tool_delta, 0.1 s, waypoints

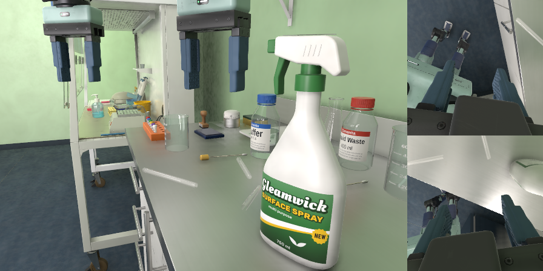R 15 29 435, 1 100 2, 82 0 -57, 69. L -243 24 571, -1 100 -2, 99 0 -17, 54. Camera 240, 0 25 97, 100 1 0

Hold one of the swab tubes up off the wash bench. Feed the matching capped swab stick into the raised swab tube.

R547509532499502516499 L514532543499498471493
